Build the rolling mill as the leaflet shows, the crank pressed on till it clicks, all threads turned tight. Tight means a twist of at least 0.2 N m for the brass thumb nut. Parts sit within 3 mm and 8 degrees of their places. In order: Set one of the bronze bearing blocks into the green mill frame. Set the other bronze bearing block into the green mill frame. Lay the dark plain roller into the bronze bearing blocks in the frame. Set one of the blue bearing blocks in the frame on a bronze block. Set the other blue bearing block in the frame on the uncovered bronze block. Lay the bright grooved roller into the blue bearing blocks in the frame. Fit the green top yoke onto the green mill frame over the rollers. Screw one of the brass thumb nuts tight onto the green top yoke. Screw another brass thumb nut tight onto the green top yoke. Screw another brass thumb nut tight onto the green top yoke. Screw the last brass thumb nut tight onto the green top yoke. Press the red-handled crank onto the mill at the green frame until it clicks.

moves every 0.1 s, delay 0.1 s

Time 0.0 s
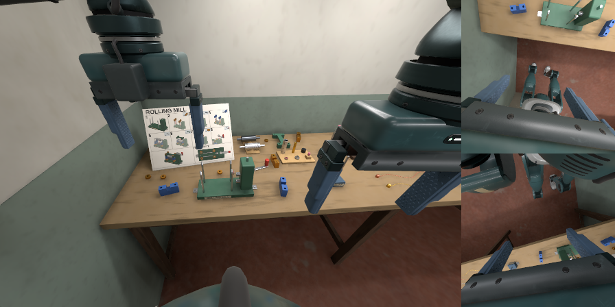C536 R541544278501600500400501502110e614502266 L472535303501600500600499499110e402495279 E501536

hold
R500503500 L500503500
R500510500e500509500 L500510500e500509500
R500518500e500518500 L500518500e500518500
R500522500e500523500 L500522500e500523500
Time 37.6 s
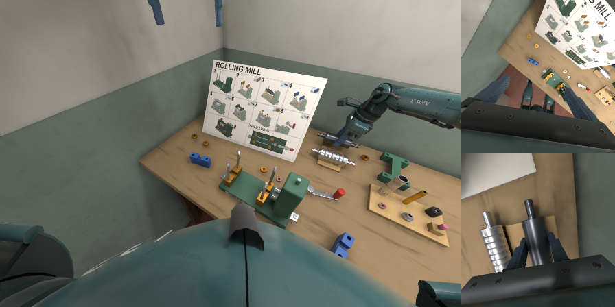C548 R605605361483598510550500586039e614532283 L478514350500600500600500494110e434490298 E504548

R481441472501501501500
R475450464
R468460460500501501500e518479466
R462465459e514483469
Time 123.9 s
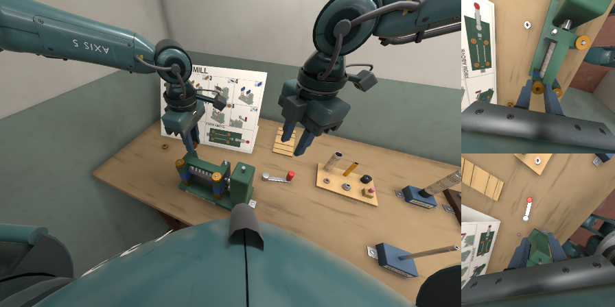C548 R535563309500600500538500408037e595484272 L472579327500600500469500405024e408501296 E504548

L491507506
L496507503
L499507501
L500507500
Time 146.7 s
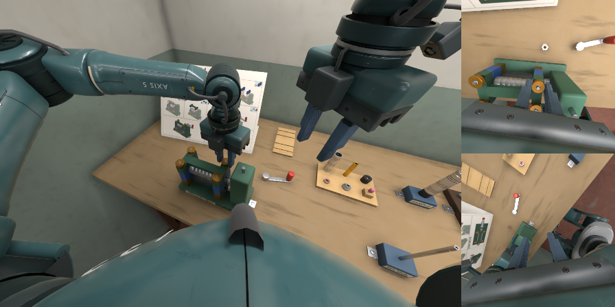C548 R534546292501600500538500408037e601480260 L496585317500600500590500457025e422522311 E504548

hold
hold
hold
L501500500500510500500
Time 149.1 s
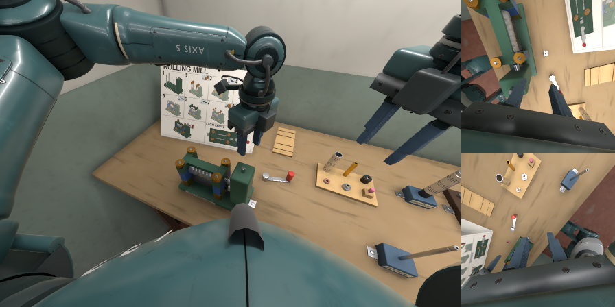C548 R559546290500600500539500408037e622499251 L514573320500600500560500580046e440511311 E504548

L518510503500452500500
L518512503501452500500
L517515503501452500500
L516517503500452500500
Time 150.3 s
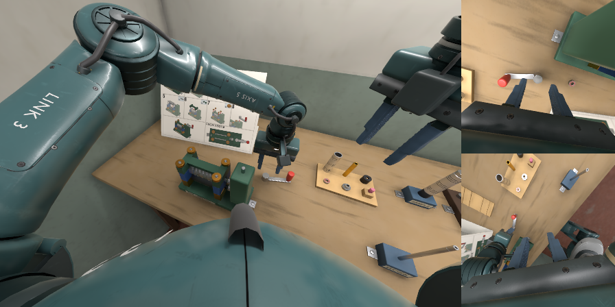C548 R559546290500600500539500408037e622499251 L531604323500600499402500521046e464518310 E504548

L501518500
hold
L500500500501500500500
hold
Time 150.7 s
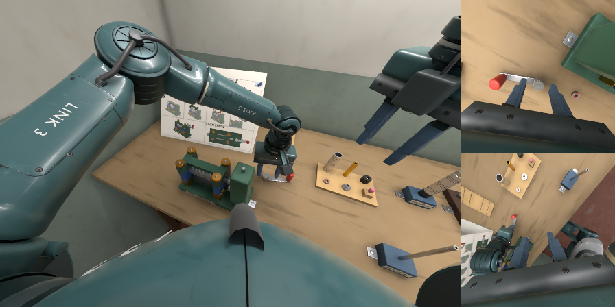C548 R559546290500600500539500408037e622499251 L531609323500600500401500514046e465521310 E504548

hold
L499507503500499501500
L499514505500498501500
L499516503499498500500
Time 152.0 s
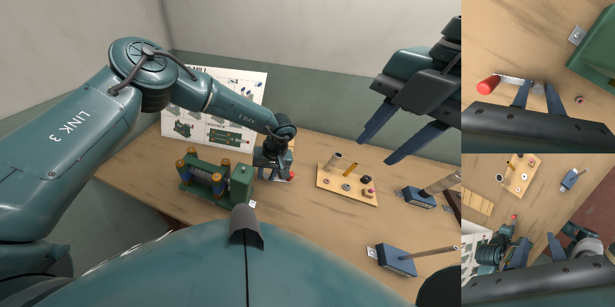C548 R559546290500600500539500408037e622499251 L531615324500600499401500512024e466525311 E504548

hold
hold
hold
L500484500
L499466499
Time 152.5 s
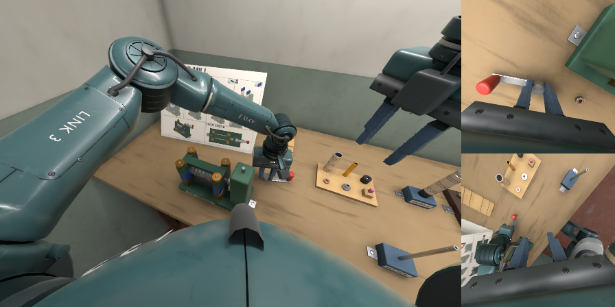C548 R559546290500600500539500408037e622499251 L530613324500600499401500512023e466524310 E504548

L497447498501502500500
L494437495500505500500
L489433490500507500500
L482435484499508500500e473460489
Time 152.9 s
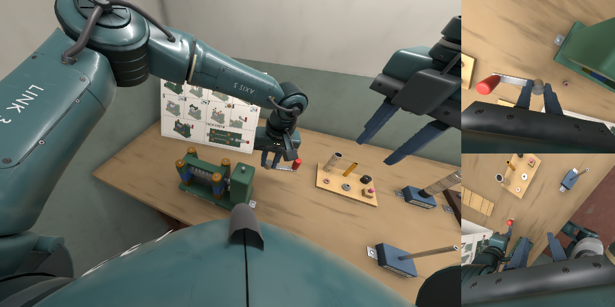C548 R559546290500600500539500408037e622499251 L528588322500600500402500518023e459509308 E504548

L475440478499509500500
L470446472499510500500
L463460466499511500500
L461476465499510501500
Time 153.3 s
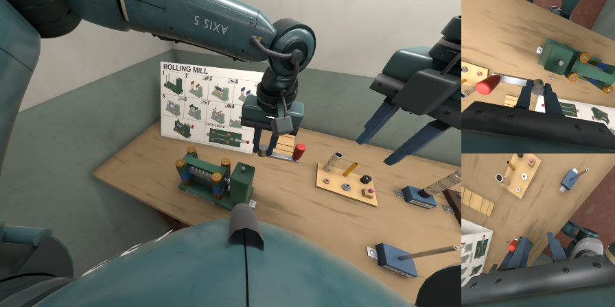C548 R559546290500600500539500408037e622499251 L516566310500600500405500532023e443495302 E504548

L470497472499507501500
L482512483499505500500
L492513493
hold
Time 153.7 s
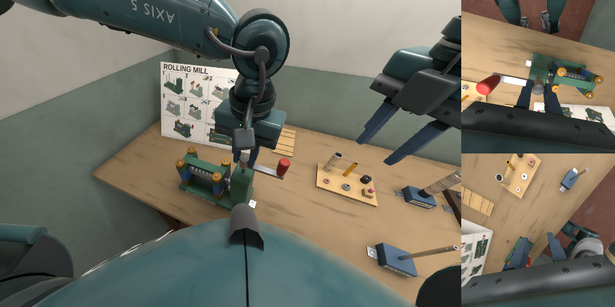C548 R559546290500600500539500408037e622499251 L507568302500600499408500540023e435494301 E504548

hold
L500500500
L500501500
L502505504
L503508508
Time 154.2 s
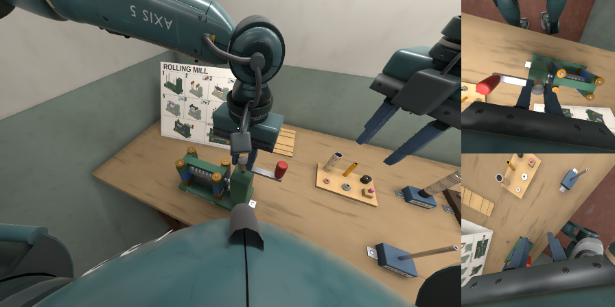C548 R559546290500600500539500408037e622499251 L507568302499600499408500540023e435494302 E504548

L503509507501499499500
L501508503
L500507500
L500506500
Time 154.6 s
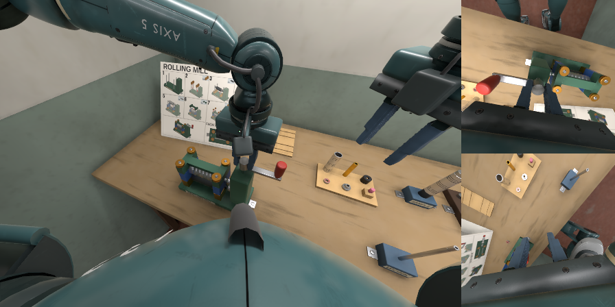C548 R559546290500600500539500408037e622499251 L507572305500600500408500539023e436496303 E504548

hold
L500501500
hold
hold
L500503500
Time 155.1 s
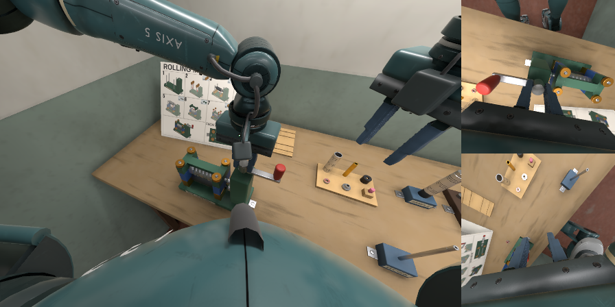C548 R559546290500600500539500408037e622499251 L508573305500600500408500539023e436496303 E504548

L500506500
L500509500
L500509500
L500508500
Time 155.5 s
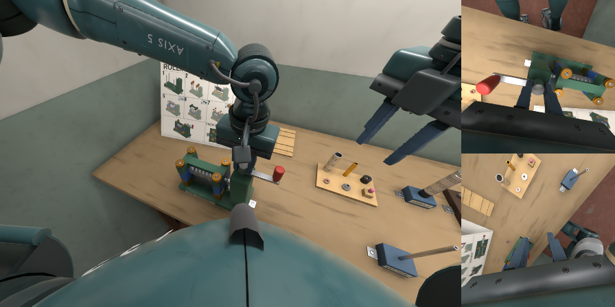C548 R559546290500600500539500408037e622499251 L507576305500600500408500539023e437497304 E504548

L500511500
L500514500
L500516500
hold
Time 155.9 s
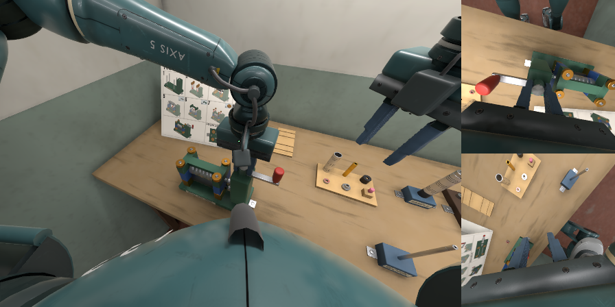C548 R559546290500600501539500408037e622499251 L508577305501600501408501539024e437498305 E504548

hold
hold
L499511500
L500506500
L500502500
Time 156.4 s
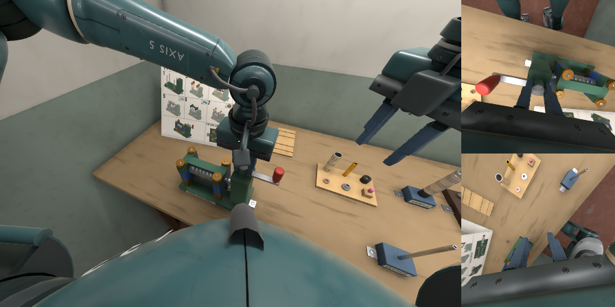C548 R559546290500600501539500408037e622499251 L508577305501600501408501539023e436498304 E504548

L500498500
L500497500
hold
hold
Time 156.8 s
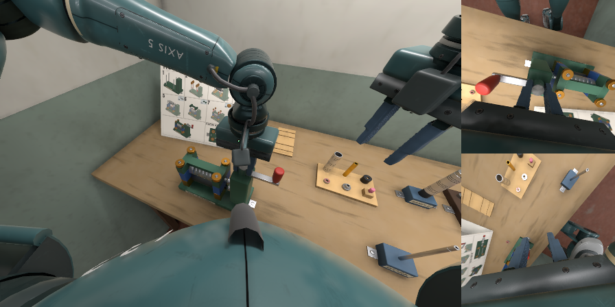C548 R559546290500600500539500408037e622499251 L508577304501600500408501539023e436498304 E504548

L500498500500500501517
L500499500
hold
L499499500
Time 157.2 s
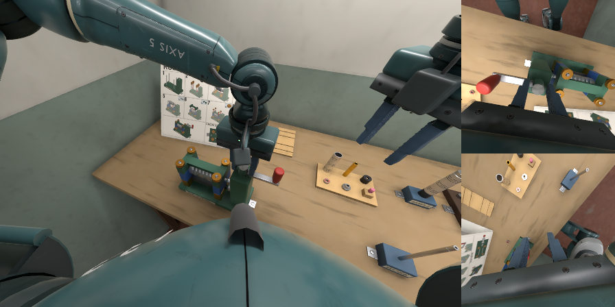C548 R559546290500600500539500408037e622499251 L508576305500600500408500539040e437498304 E504548

L498487500
L496472501e491488491
L484461502e478484486
L471457502e465486483
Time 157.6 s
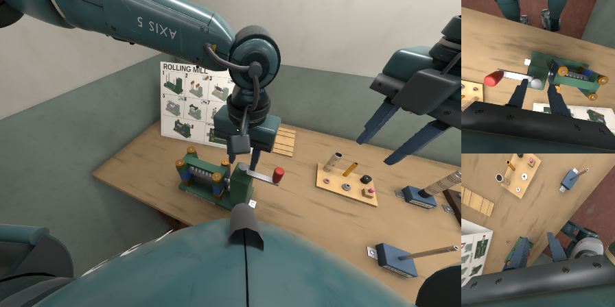C548 R559546290500600500539500408037e622499251 L505566305500600500408500539040e432493300 E504548

L460458503e457490481
L458464503e458494480
L465473502
L475483501
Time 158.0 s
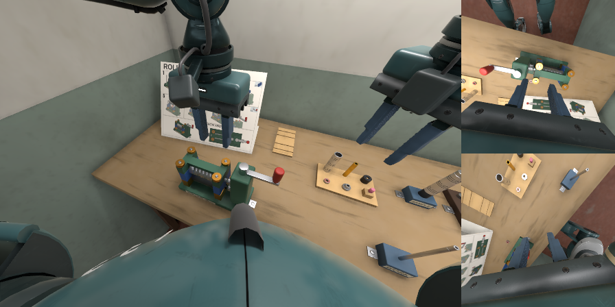C548 R559546290500600500539500408037e622499251 L489551306501600500408500539040e415490293 E504548

L487492501
hold
L500500500
hold
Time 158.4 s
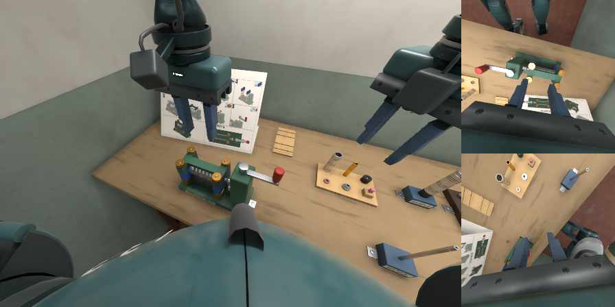C548 R559546290500600500539500408037e622499251 L485548306500600500408500539040e412490291 E504548

hold
hold
hold
hold
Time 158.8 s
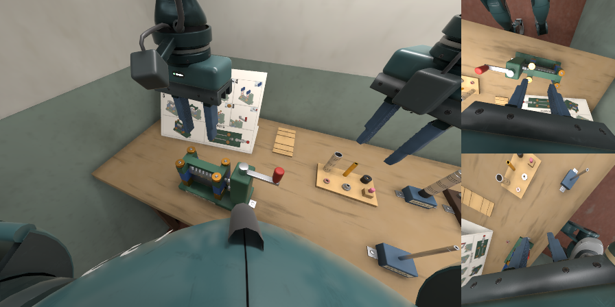C548 R559546290500600500539500408037e622499251 L485548306500600500408500539040e412490291 E504548

hold
hold
hold
hold
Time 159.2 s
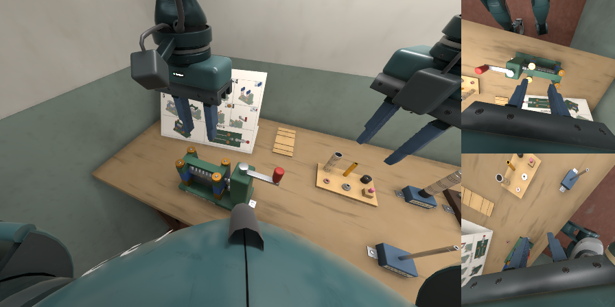C548 R559546290500600500539500408037e622499251 L485548306500600500408500539040e412490291 E504548

done
